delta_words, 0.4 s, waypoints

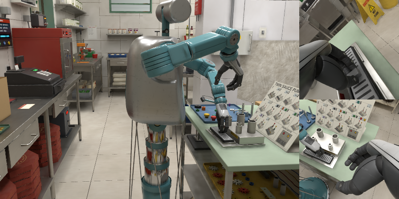R 302 194 1094, -35 83 43, 93 33 14, 40, tips 15 19 125, 21 74 125, 4 74 125. L 376 481 1340, 0 100 -2, -16 2 99, 11, tips 14 -33 124, 23 -59 126, 6 -60 125. Base. Camera 529, 0 23 97, 100 0 0

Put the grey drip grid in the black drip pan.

R right 0 close 1t500500500i500499500m500500499 L right 1 down 4 tipaway 0 open 1t500501500i500499500m500499500 B500500500
